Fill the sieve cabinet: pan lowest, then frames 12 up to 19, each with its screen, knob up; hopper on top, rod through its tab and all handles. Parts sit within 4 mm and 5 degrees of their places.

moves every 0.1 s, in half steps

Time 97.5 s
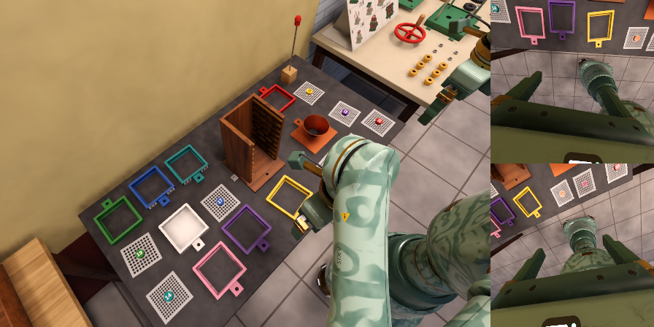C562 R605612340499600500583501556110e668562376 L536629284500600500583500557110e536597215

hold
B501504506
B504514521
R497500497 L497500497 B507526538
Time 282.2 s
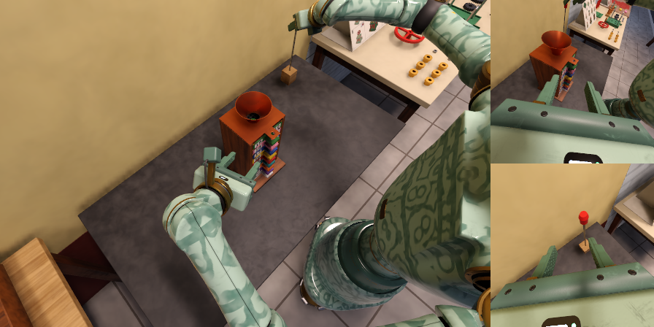C562 R546642461478568570596501529061e629614426 L499627317538550578590500456050e520631224

R536512571513514502500
R523508545508508503500
R511502520504504502500
hold
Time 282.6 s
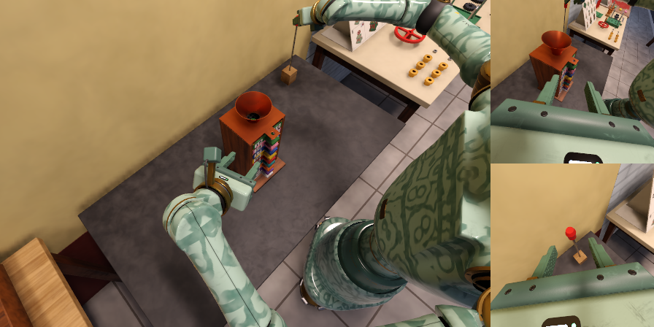C562 R551643470482564574597500524061e633615427 L499627317538550578590500456050e520631224

hold
hold
hold
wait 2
R497506514
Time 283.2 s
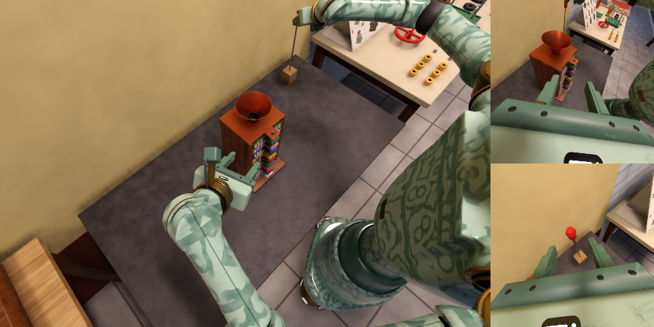C562 R550643470482564574597500524061e633615427 L499627317538550578590500456050e520631224

R491516531
R487524545
R486526549
R489524541
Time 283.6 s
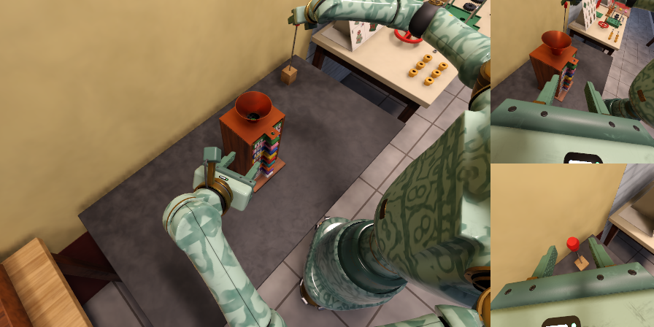C562 R547649479482565574597500524061e629616426 L499627317538550578590500456050e520631224

R493518528
R497512520
R498508516
R500504508
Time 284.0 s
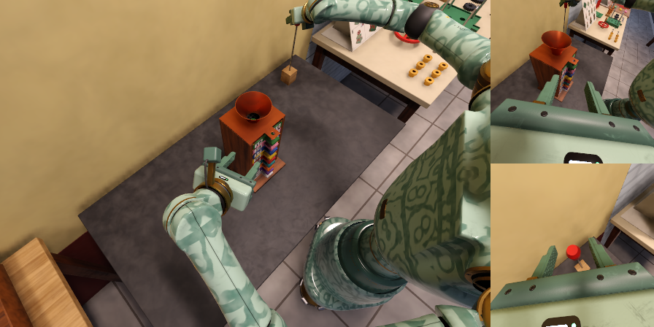C562 R546651484482564574597500524061e627618426 L499627317538550578590501456050e520630224

hold
R500498500
R500498500501500501460
R500498500500500500460
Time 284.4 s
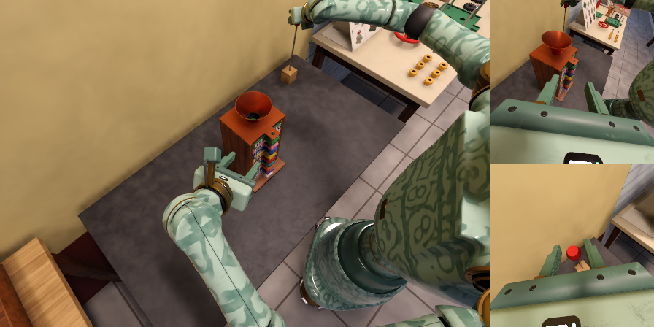C562 R546651484481564574597500524028e627618426 L499627317538550578590500456050e520630224

R501500499500500500468
hold
R501494499
R500478500
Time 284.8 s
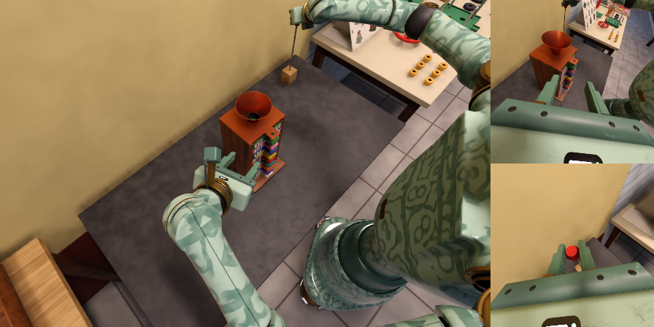C562 R546651484482564574597500524024e627618426 L499627317538550578590500456050e520631224

R500454500
R500426497
R500406494e496466504
R495404474500494497500
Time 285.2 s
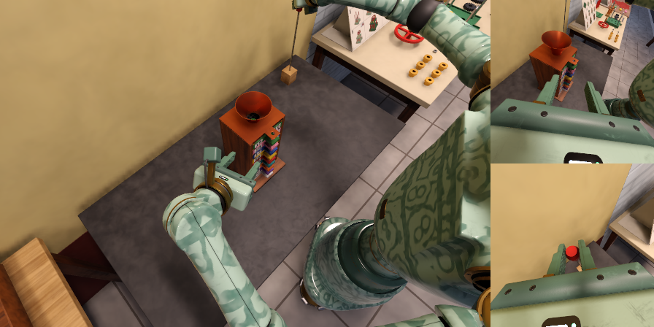C562 R546635483481564574597500524024e626613426 L499627317538550578590500456050e520631224

R490414449497486494500
R485430426497480491500
R483442412496478490500
R481448403495474491500
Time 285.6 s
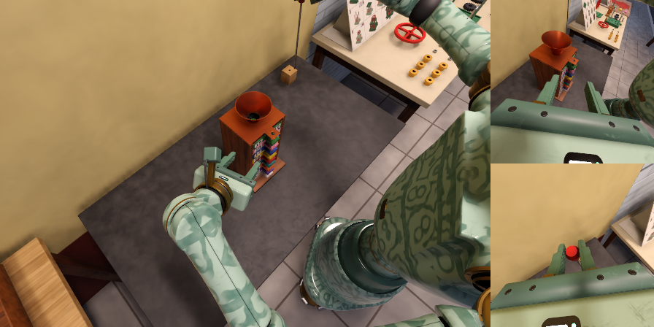C562 R543620466475567569592495539024e625608427 L499627317538550578590500456050e520631224

R481452400495472491500
R482454399493470493500
R484456398493470493500
R485458396492468494500
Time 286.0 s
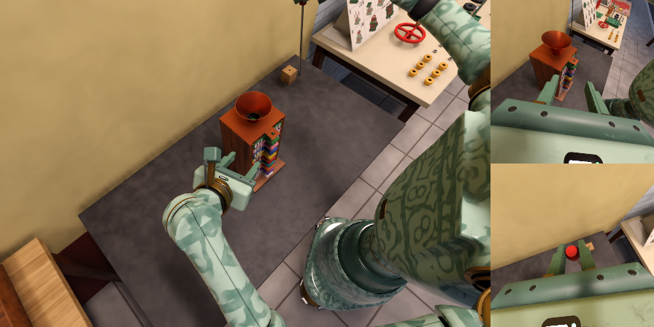C562 R540612448465571561583492556024e622604426 L499627317538550578590500456050e520631224

R484460395493466496500
R482460393493464496500
R482462393492464497500
R481464392492464500500
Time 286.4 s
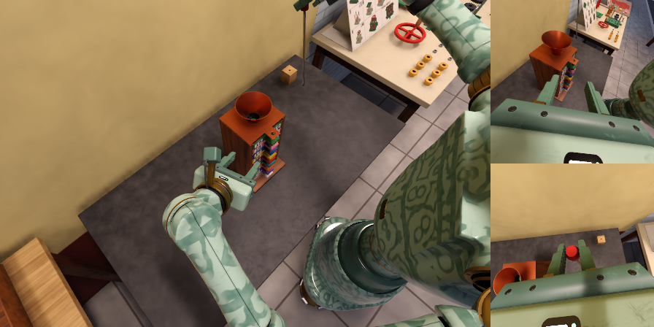C562 R536602423452575545563494577024e618599425 L499627317538550578590500456050e520631224

R481464392493464501500
R481464392493464501500
R478464392493462501500
R477464393496462504500
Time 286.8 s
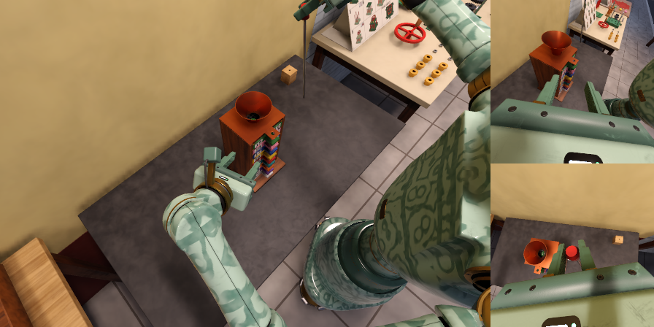C562 R531595400442576528540498591024e611594422 L499627317538550578590500456050e520631224

R475466394496462507500
R474466396496464507500
R471464396497464508500e446494471
R467462397497464511500e442500467
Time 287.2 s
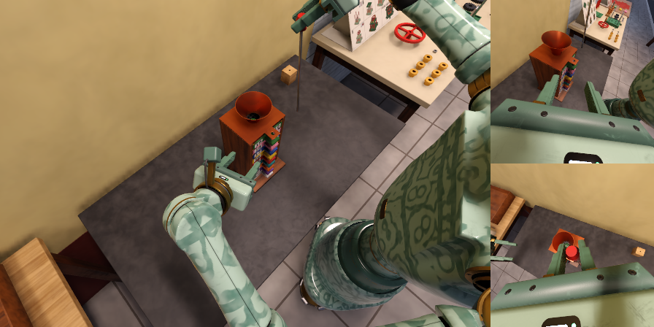C562 R525587378433573509514501599024e601591417 L499627317538550578590501456050e520630224

R464462400498464513500e440502463
R461460402500466514500e438504457
R462462407502468514500e442504456
R470470427504476513500e453508462
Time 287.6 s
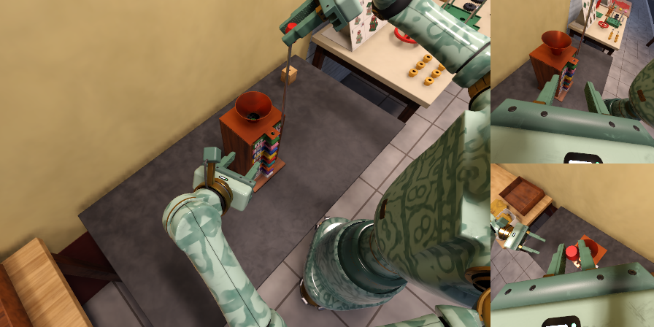C562 R517580358426567492490500600024e588591408 L499627317538550578590500456050e520630224

R479478451501484510500e468506472
R491488476500490506500
hold
hold
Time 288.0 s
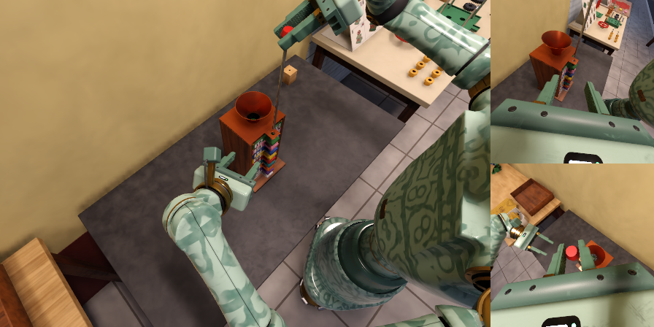C562 R515578353424564488484500599024e584592404 L499627317538550578590500456050e520630224

hold
hold
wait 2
R499504499499500499500
R494510497
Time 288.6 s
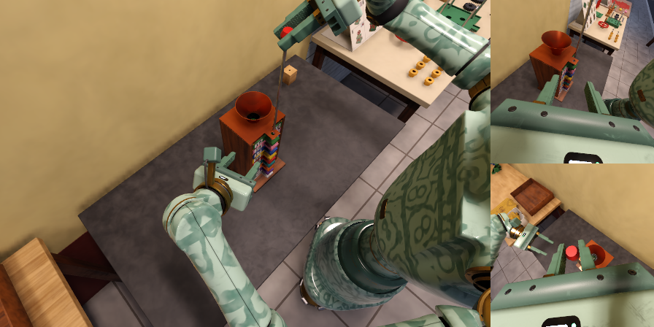C562 R514578353425564488484500599024e584592404 L499627317538550578590501456050e520630224

R494512497499500499500
R500512497
R503516500
R503522500
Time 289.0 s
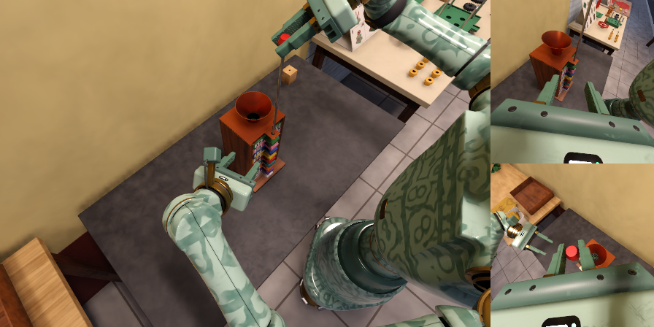C562 R514581353425565487484501599024e584595405 L499627317538550578590500456050e520630224

R503532500
R501544499
R500554500
R501564499e505556506
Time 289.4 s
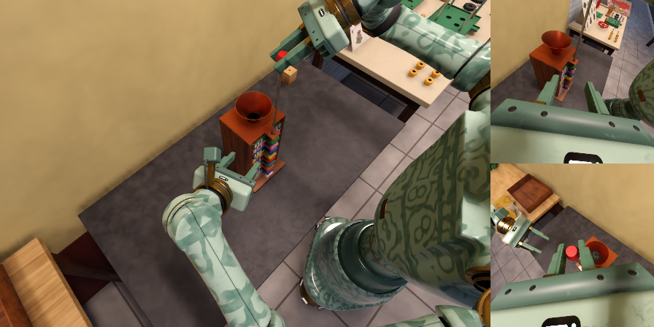C562 R514592353425565488484501599024e585601406 L499627317538550578590500456050e520630224

R503568500
R503568500
R501568499
R501568499
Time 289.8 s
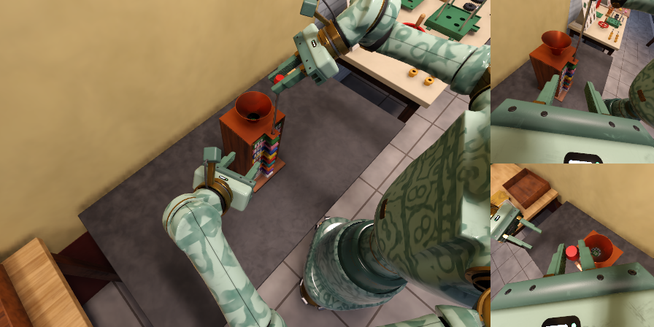C562 R514605353425565488484501599024e587614407 L499627317538550578590500456050e520630224

R501568499e516560499
R503570500
R501570499
R501568501
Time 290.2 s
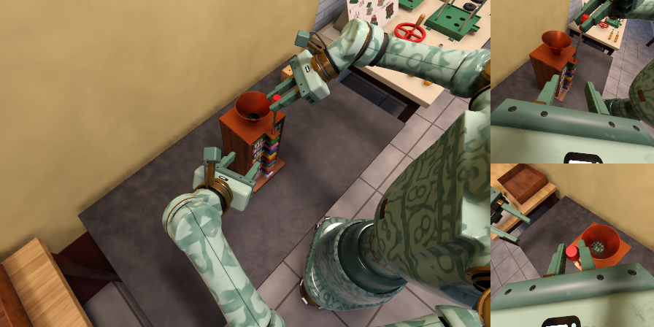C562 R513622353425565488484501599024e591626407 L499627317538550578590500456050e520630224

R503568500
R501568499
R501568499
R501568499
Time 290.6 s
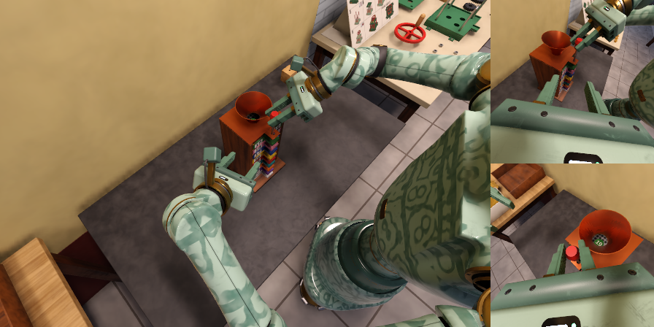C562 R513637353425565488484501599024e596636406 L499627317538550578590500456050e520630224

R503564500
R503560500
R500548500e522534491
R500532500
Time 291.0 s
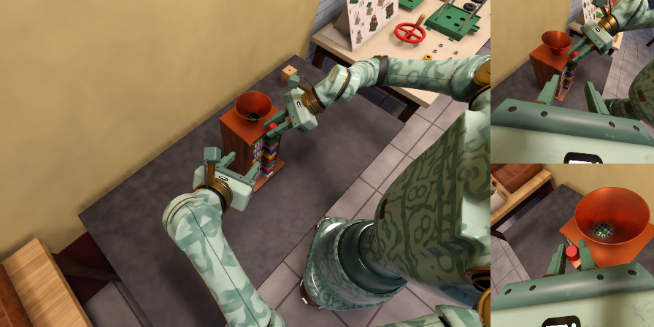C562 R513649353425565488484501599024e602644405 L499627317538550578590500456050e520630224

R501514499
hold
hold
R501502499
R501506499
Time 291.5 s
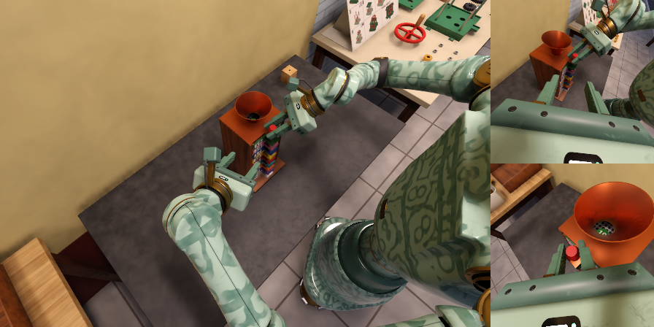C562 R513651353425565488484501599024e603646404 L499627317538550578590500456050e520630224

R501506499
R500508500
hold
R500508500499500499526
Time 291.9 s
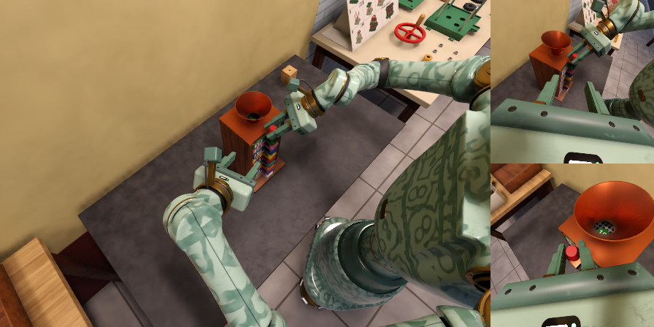C562 R514651353424564488484501599024e603646404 L499627317538550578590501456050e520630224

hold
R500508500
hold
R503504500
R513492502
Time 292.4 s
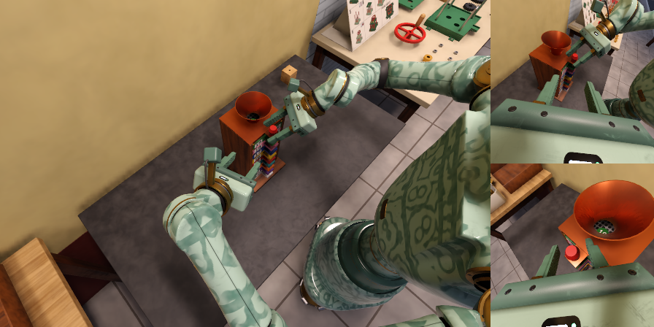C562 R514651353424564488484501599050e604646404 L499627317538550578590501456050e520630224

R525476506
R542462521
R557462537
R563478553
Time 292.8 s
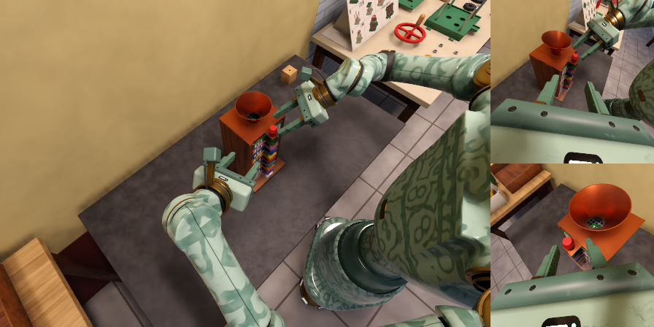C562 R520646356425565487484501599050e609642410 L499627317538550578590500456050e520630224

R559496563
R545504554
R533504538
R518502519
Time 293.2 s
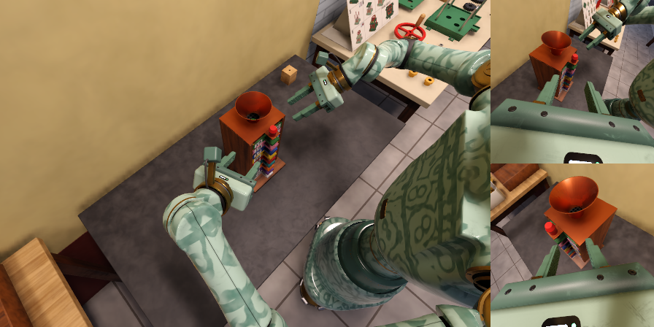C562 R532645368425565487484501599050e624638418 L499627317538550578590501456050e520630224

hold
hold
hold
hold
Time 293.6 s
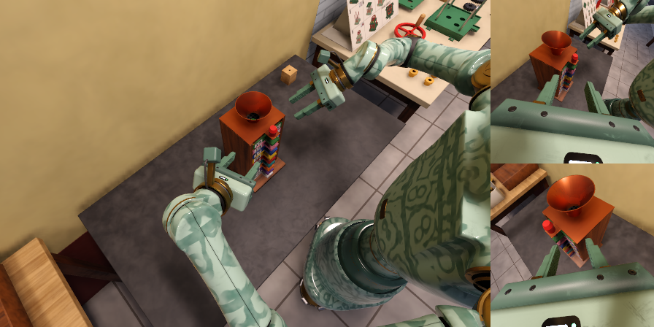C562 R532645369425565487484501599050e625637419 L499627317538550578590500456050e520630224

hold
hold
hold
hold
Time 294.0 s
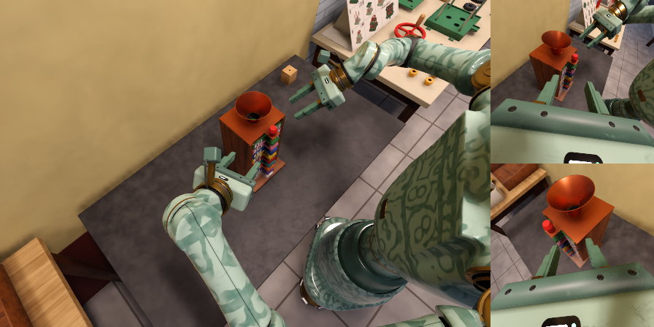C562 R532645369425565487484501599050e625637419 L499627317538550578590500456050e520630224

done
